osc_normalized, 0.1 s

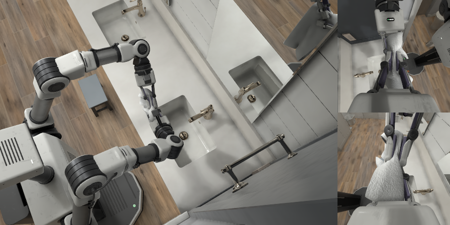R 526 41 506, 8 90 -44, 100 -4 9, 17. L 529 45 554, -19 -74 -65, -97 25 0, 9. Camera 403 -349 1518, 16 32 -93, 87 -49 -1

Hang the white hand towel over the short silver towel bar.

[-0.002, -0.001, 0.000, 0.003, -0.018, 0.007, 0.81, 0.000, 0.003, 0.001, -0.002, 0.001, -0.007, 0.19]
